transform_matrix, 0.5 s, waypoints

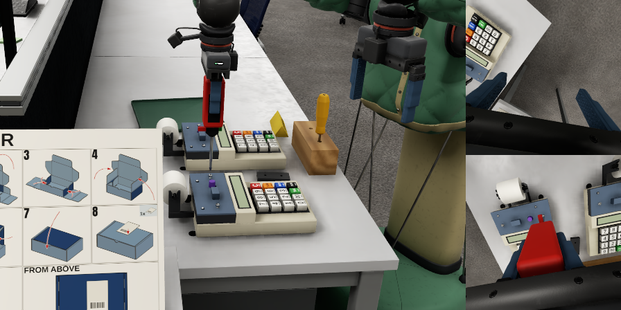R 812 90 240, 1 -1 -100, -42 -91 1, 42. L 716 466 353, 0 0 -100, 0 100 0, 110. Base. Camera 1479 1145 711, -51 -74 -43, -84 55 5
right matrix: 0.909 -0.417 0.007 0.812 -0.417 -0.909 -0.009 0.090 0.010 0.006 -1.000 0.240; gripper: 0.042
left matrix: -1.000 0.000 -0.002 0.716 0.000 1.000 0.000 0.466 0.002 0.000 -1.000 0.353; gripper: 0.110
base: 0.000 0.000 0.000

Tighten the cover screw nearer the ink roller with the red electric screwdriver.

right matrix: 0.909 -0.416 0.000 0.813 -0.416 -0.909 -0.002 0.089 0.001 0.001 -1.000 0.230; gripper: 0.032
left matrix: -1.000 0.000 -0.001 0.716 0.000 1.000 0.001 0.467 0.001 0.001 -1.000 0.353
